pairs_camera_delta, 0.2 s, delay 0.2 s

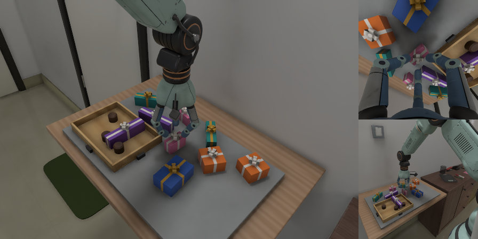R -10 23 663, -3 77 64, -86 -35 38, 38, tips 0 -27 146, 24 13 147, -24 13 147. Base. Camera 528, 2 -77 -64

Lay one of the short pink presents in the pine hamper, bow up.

position x=+0 y=+3 z=+3 rotation rx=+0.0 ry=+0.2 rz=-0.2 grip=-7 thumb thumb_x=+0 thumb_y=+4 thumb_z=+1 index index_x=-5 index_y=-2 index_z=+0 middle middle_x=+5 middle_y=-2 middle_z=+0 | base forward=+0 left=+0 turn_left=+0.0
